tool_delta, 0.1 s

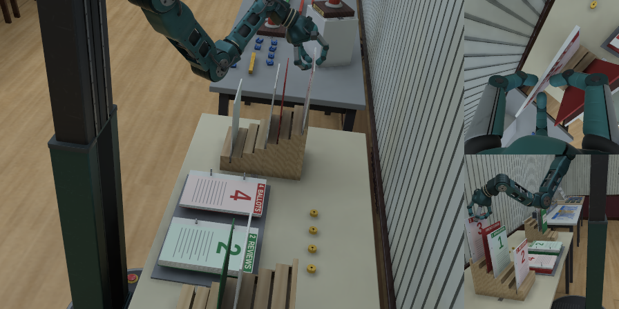R 300 777 1633, 45 89 -7, -88 46 13, 24, tips 0 -16 144, 20 12 137, -20 11 137. Base. Camera 1900, 3 57 82, 100 -6 0

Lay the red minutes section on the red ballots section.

R500500500500500500491t500515499i500500500m500500500 B500500500
